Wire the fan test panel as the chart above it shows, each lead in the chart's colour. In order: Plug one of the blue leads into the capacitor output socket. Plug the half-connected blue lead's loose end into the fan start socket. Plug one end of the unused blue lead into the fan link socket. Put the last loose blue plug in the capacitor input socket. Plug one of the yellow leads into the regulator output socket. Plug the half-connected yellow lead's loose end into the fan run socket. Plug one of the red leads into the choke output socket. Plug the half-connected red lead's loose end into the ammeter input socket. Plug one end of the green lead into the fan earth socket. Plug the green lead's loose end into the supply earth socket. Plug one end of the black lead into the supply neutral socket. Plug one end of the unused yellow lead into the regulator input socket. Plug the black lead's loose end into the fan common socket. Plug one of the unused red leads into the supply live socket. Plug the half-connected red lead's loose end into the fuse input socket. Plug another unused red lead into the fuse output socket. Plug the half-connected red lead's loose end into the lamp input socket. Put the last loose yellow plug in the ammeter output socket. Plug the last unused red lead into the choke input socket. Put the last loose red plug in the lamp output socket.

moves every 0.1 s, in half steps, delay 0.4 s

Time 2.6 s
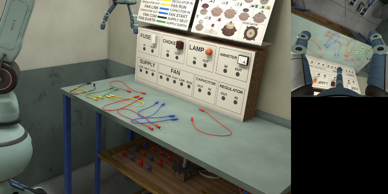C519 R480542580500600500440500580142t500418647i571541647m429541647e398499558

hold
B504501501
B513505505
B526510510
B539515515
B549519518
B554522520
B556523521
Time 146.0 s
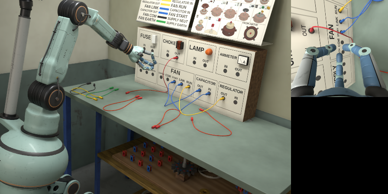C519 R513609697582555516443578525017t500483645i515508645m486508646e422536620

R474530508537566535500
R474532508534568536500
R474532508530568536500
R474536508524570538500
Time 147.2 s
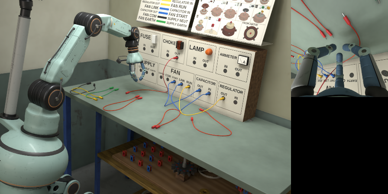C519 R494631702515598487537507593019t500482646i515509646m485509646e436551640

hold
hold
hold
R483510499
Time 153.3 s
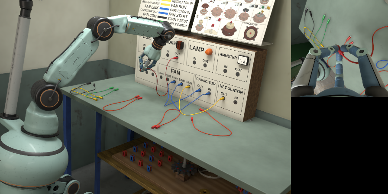C519 R505610682460585535565553446007t500489644i511505645m490505645e451551622

R589484418514600489500
R591482419505596489500i482495490
R591482423498580490500
R594482422493564490500
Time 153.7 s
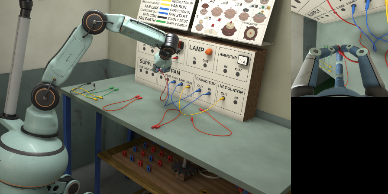C519 R525605665496565576508576436007t500489644i511506645m490505645e444542608

R597480426493542492500t500504498
R595480434493522492500
R596484441493512492500
R588486457492506494500m518496490
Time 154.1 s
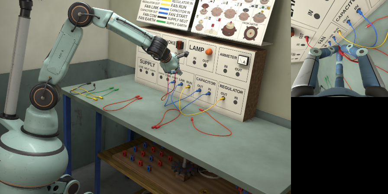C519 R547601647550558564472581448007t500489644i511506645m490505645e433536606

R583488479494502495500
R577492501495498496500
R570496524497496496500t500503498i483495490
R565498541499494497500m517497490
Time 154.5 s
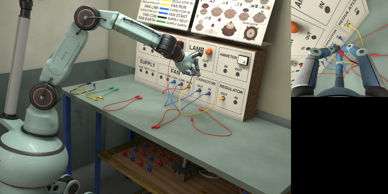C519 R568597631565558549465580452007t500489644i511506645m490505645e442540604

R553498547499494497500
R545498541501496498500m517497491
R528500529i483496491
R515500516501498498500m518497491
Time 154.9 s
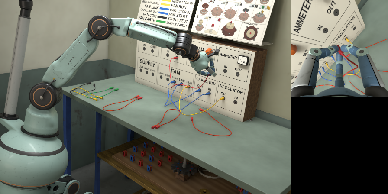C519 R585595629566558547467579449007t500489644i511506645m490506645e456549602

R506498507t500503499
Ri482496490
Rm518496490
hold
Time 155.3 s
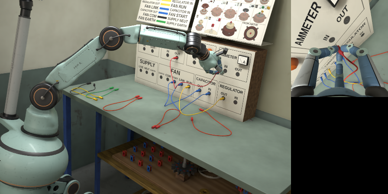C519 R594595638565558549469579448007t500489644i511506645m490506645e466558603

hold
R506502505504500497500m518497491
R513504510504500495500t500502499
R512504512m518497490
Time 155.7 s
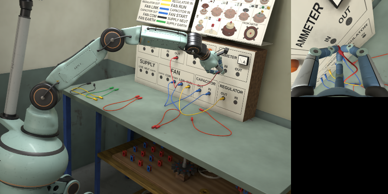C519 R595595639565557549470580448007t500489644i511506645m490506645e467559604

R507502510501498498500m519497490
R504504506
R504506506
R504502506
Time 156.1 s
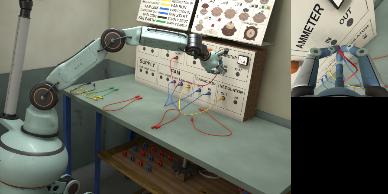C519 R596595640566555550471581449007t500489644i511506645m490506645e468560604

R506500505
R506500505m518497490
R506500505
R505500504i482496490
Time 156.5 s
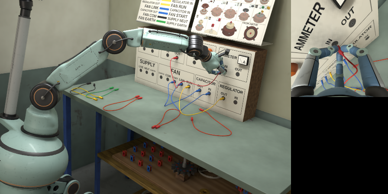C519 R598596642566555551472581449007t500489644i511506645m490506645e469562604

hold
Rt500501500
hold
Rt500502499i479494487m520495488
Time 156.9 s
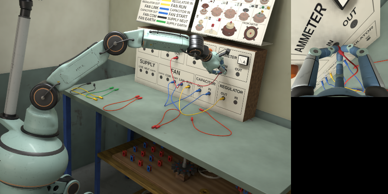C519 R598596643566555551472581449007t500489644i511506645m490506645e470563604

R506502505t500510494i471489479m528490480
R513502510t500513492i468487474m531488475
R515502516i468487474m532488476
R517502519t500511494i468488475m530489478
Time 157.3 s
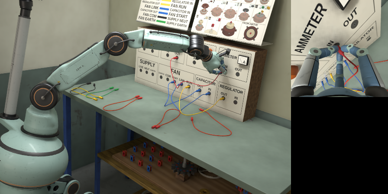C519 R599596643566555551472581449008t500489644i511507645m490506645e470563605

R517504517t500510495i470488477
R513502510t500514491i474483479m527483479
R506504505
R499504497t500513492
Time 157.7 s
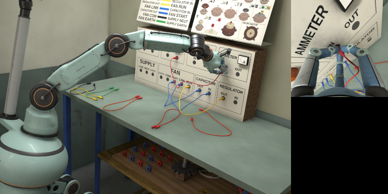C519 R600596644566555551472581449005t500491642i510507645m491507644e472565605

R495504496
R495504496
hold
R497502496t500516490i473487480m527486480
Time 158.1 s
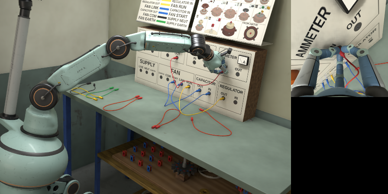C519 R601596645566555551472581449005t500493641i510507644m490507645e473567605

hold
hold
R499502497t500511494i481491488m519491488
R501502498t500503499i495498498m505498498
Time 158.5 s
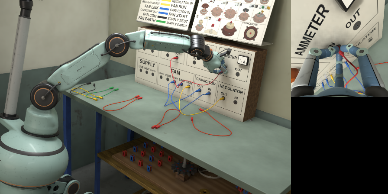C519 R600596644566554551472582449005t500491643i510505645m490505645e472565605

Rt500498500i501501500m499501500
Rt500500499i500500499m500500499
R497502496t500498500i501501499m499501499
R491500491t500497500i503502499m497502499
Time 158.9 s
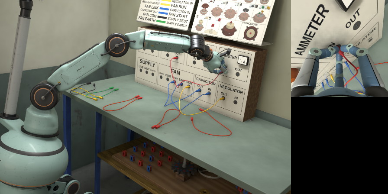C519 R600596644566554551472582449006t500491643i511505645m490505646e471565605

R479492484497502501500t500497500
R462482478491500500500
R432480479476488495500t500498501i502501501m497502501
R407484487459474489500t500497502i503502501m497503501
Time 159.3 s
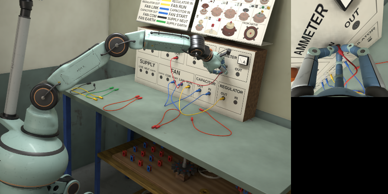C519 R600596644566555551472581449011t500487643i513506645m488506646e471565605

R394494501450464485500t500495503i503502502m497503501
R398504516449456483500
R406510527447450482500t500497501
R413514530447446482500i501501500
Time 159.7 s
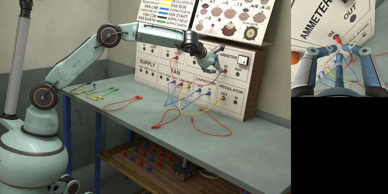C519 R589593639565559548477575438017t500485644i515508645m485508646e463555605

R419514533448444480500t500499500m499500500
R426514531450442479500i499500500m500499500
R427514532453440478500t500505498i492496497m507496497
R432516532453440478500t500503500i497499500m503499500
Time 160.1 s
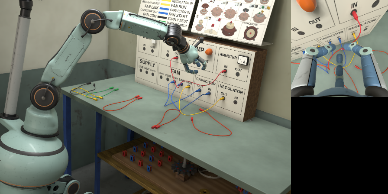C519 R567594643559568544512546412025t500480646i518510647m482510646e446542607

R434516533453438478500t500508497i490494495m510494495
R436516534456436477500t500499502i502501502m499501502
R439516531459434479500t500504498i493496497m506496497
R439516531457432478500t500497502i505503503m495503503
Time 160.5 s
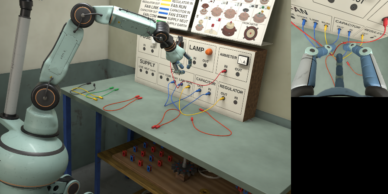C519 R550598650552574542555508417019t500482645i515508645m485508645e434537609

R440516534460432477500m496502502
R442516535462432478500
R443516533462430478500
R445516532462430478500
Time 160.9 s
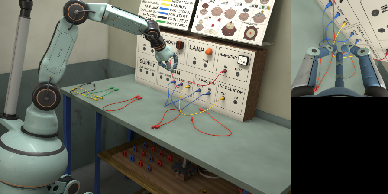C519 R536601657546579540585473455010t500485645i510506644m489506644e426534609

R447514533465430477500
R446516534466428478500
R447516533466428478500
R447518533468428478500
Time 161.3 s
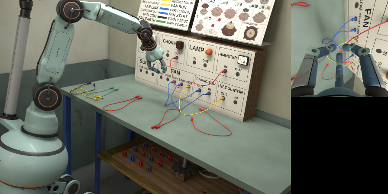C519 R524605664540583539587452513019t500483647i516509647m485509647e420532608

R447516533470428479500
R449516534470428479500
R448516535471424477500
R448516535473424478500
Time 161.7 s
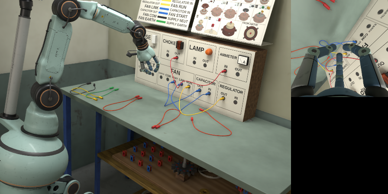C519 R512609671535586537556450566020t500482647i516509647m485509647e417531608

R449518534474426481500
R446520534474424481500
R448520535476424480500
R447518537476422480500
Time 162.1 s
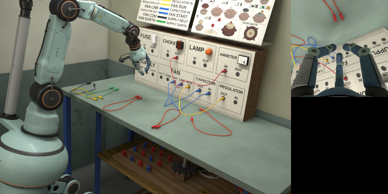C519 R500612678529589535503463593020t500482647i516509647m485509647e415531607

R447518537476424480500
R447520537478424481500
R446522539480424482500
R446522539479424484500
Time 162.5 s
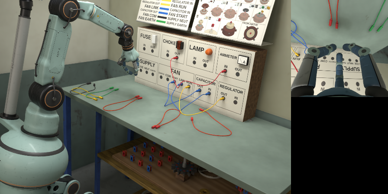C519 R489616686524592532447485583020t500482647i516509647m485509647e415531608

R445524543479422484500
R445524543482424483500
R442526544483422483500
R440528547483422485500
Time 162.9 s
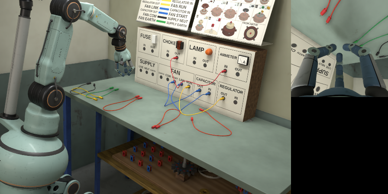C519 R477621694520594529409506541020t500482647i516509647m485509647e416531610

R441532550483426485500
R441538550482426487500
R444548549481430489500
R453554544483438490500
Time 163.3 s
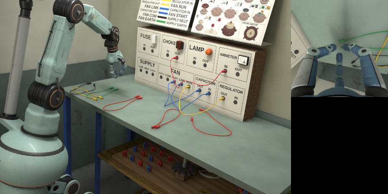C519 R464626704516595525404521482020t500482647i516509647m485509647e418533615

R477548531489460495500
R496538514492482498500
R505520504
hold
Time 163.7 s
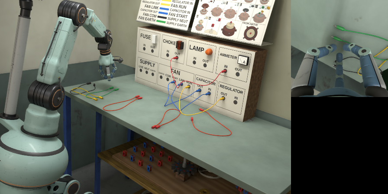C519 R452636714513597519430522433020t500482647i516509647m485509647e420537625

R501500498
hold
R503502499
R517510501
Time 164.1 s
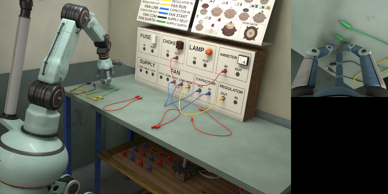C519 R451642717512598515440520423020t500482647i516509647m485509647e421541633

R530520501500498500500
R528522502
R519520502
R508516502
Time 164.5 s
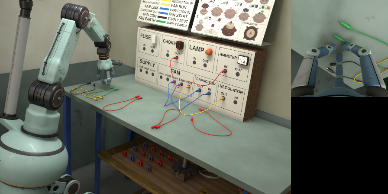C519 R451643717512598516440520423020t500482647i516509647m485509647e421541633

R503514499
R500510500
R500506500
hold
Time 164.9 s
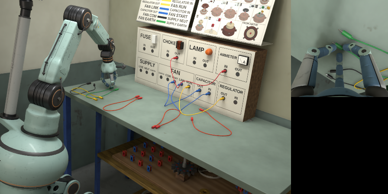C519 R456647717512598516440520422020t500482647i516509647m485509647e424543635

Rt500499500
hold
hold
R502504501t500499501
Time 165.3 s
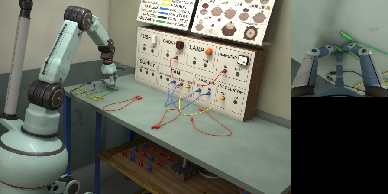C519 R456649717512598516440520422019t500483646i516509647m485509647e424543636

hold
R503504504t500498501
hold
R503506504
Rt500498501
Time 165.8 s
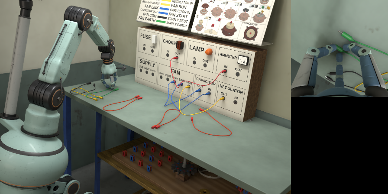C519 R456649717512598516440520422019t500483646i516509647m485509647e424543636

R502506501
hold
hold
R502508501504500497500i495497500m504498500
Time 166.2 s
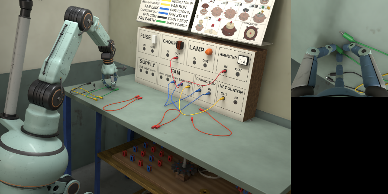C519 R457649718512598516440520422020t500482646i516509647m485509647e424544637

R502508501507500494500t500499501
Rm505498500
R499506502i495497500m505498500
Rt500503499i496498498m504498498
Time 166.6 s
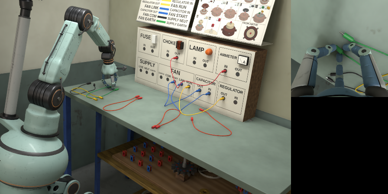C519 R457649718513598517440521422020t500482646i516509647m485509647e424544637

Rt500506498i493496496m506496496
R501504503t500506497i492496495m507496495
R502498501i492496495m508495495
R500490500t500505498i492495495
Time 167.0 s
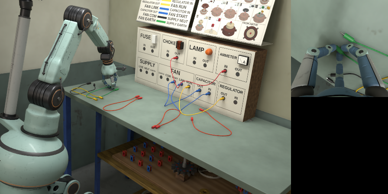C519 R457649718515597519441524423014t500482647i512506647m488507647e424543636

R500480500t500506498i491495495m509495495
R500476500t500505498i490496495m511496495
R500476500t500505498i489496494m511496494
R500484500i488496494m512495494
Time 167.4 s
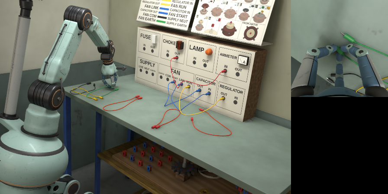C519 R457649719515597519441524423011t500484645i511505646m488506646e424543636

Rt500506497i487495493m513495493
Ri486495492m514495492
hold
R498496499t500506497i485495492m515495492
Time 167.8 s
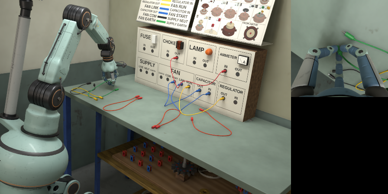C519 R457644719515597519441524423008t500487645i510504645m489505645e423542634

R498478495504502497500t500507497
R495454487510504493500
R488420468517510488500i485495491
R483390448522514482500i484495491m515494491
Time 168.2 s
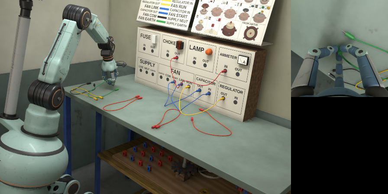C519 R457644719515597519441524423007t500487644i510504645m490505645e423542634

R477372427524516476500
R472366418524516478500m516494491
R473362417517512483500i484495491
R475360416509508491500m516495491
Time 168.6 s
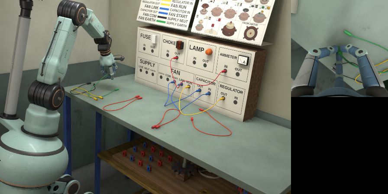C519 R456631714523594527439535429007t500488644i509504645m490505645e419537625

R476362418502506496500
R475356422497504501500
R479354433493504506500i484496491
R485358447489504510500t500506497
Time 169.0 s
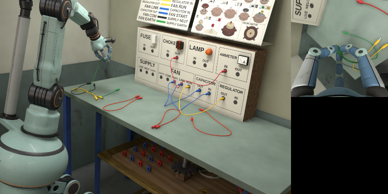C519 R451601697539584538439554442007t500488644i509505645m490505645e410528593

R493360468487502514500
R499360488486500516500
R509372513
R516392536
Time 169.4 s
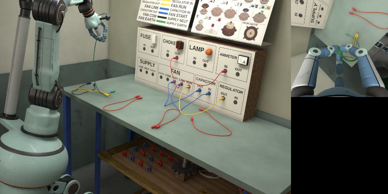C519 R446570681539585536437553444007t500488644i509505645m490505645e408530574

R524428558503500493500m517495491
R531460574511498485500
R537486586519498478500t500505497i483496491
R541498592523498473500
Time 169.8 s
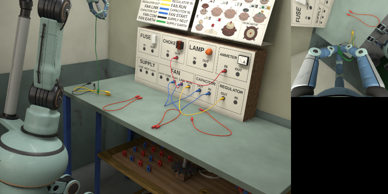C519 R447541680532590530432544441007t500488644i509505645m490505645e410529585

R540502589528498469500
R542504586530500465500
R538504571532500464500m517495490
R534506556532500464500t500505498
